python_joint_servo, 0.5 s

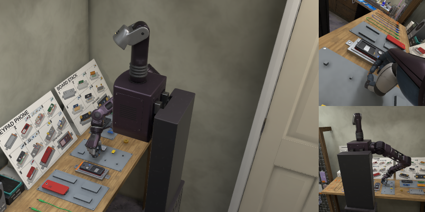R joints 35 53 -83 91 101 -44 -68, 296 -160 885, -24 -1 -97, 3 100 -2, 0, tips 14 30 91, 15 47 92, 6 37 58, -8 34 52, -18 34 47. Torso joints 876. Base. Camera -373 1086 2077, 25 -81 -53, -93 -34 9
arm.servo_j([0.614, 0.928, -1.449, 1.597, 1.756, -0.769, -1.178])
arm.gripper.move(0.000)
arm.move_thumb(0.014, 0.030, 0.091)
arm.move_index(0.015, 0.047, 0.092)
arm.move_middle(0.006, 0.037, 0.058)
arm.move_ring(-0.008, 0.034, 0.052)
arm.move_little(-0.018, 0.034, 0.047)
torso.move(0.876)
base.move(0.000, 0.000, 0.000)

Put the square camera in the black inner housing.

arm.servo_j([0.705, 0.759, -1.503, 1.570, 1.653, -0.757, -0.937])
arm.move_thumb(0.014, 0.032, 0.090)
arm.move_index(0.015, 0.044, 0.091)
arm.move_ring(-0.008, 0.035, 0.052)
